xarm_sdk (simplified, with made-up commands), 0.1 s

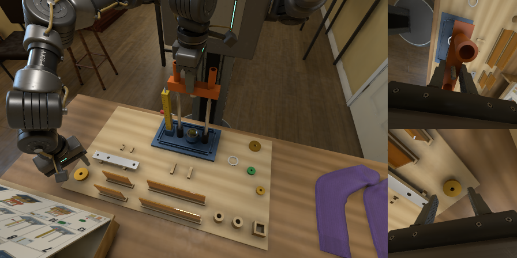R 658 -291 861, -4 -7 -100, 86 -50 0, 60. L 417 17 1085, 0 0 -100, 100 1 0, 28. Base. Camera 829 128 1442, -59 -14 -80, -26 96 2
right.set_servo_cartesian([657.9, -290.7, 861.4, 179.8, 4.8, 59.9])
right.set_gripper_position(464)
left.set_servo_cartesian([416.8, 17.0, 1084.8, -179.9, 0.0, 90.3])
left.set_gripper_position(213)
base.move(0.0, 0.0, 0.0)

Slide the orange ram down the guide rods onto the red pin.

right.set_servo_cartesian([657.8, -290.6, 861.4, 179.7, 4.8, 59.9])
left.set_servo_cartesian([416.1, 17.3, 1081.6, -179.9, 0.0, 89.8])
left.set_gripper_position(129)
